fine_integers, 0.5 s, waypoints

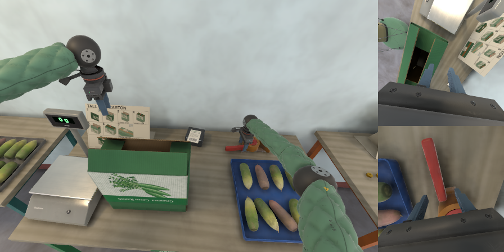R 974 -582 53, 0 0 -100, 100 -1 0, 65. L 825 127 521, 0 0 -100, 100 3 0, 35. Base. Camera 272 -110 915, 73 -11 -68, -13 -99 2
97353,-58190,5347,-22346,-22072,55,6510,82505,12686,52101,-21899,-22496,-13,3500,0,0,0

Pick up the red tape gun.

97283,-58161,2091,-22387,-22080,15,6510,82460,12672,52137,-21902,-22497,-12,3500,2,-8,4
